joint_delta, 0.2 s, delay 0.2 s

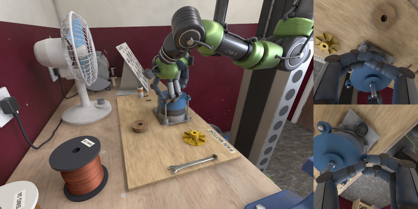R joints -34 1 110 7 -69 170, 457 47 108, 4 3 -100, -73 -69 -5, 0, tips 0 -8 128, 12 11 131, -12 -2 127. L joints -2 11 99 38 -88 122, 558 132 108, 2 -5 -100, 40 -91 5, 0, tips 0 8 128, 12 2 127, -12 -10 131. Torso joints 749. Base. Camera 722 562 322, -27 -86 -44, -95 32 -3

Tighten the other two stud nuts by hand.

R501499500500502501506t500497500i500504500m500510501 L500500500501501499504t500504500i500490501m500497499 B500500500
